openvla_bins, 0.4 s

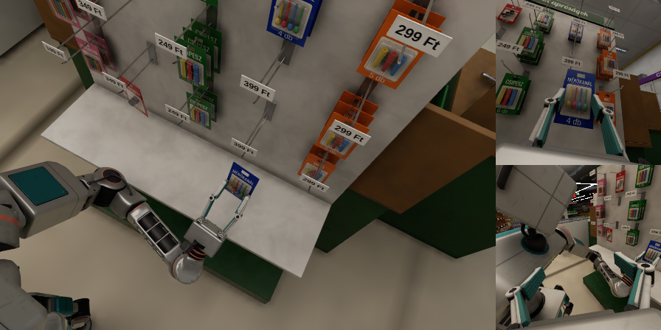R -203 375 505, -56 -67 49, 83 -50 26, 144. L -38 78 914, 54 -82 -19, 82 56 -12, 59. Camera 1057, 12 -47 -88

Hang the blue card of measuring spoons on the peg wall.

128 128 128 128 128 128 255 124 117 126 125 129 124 102
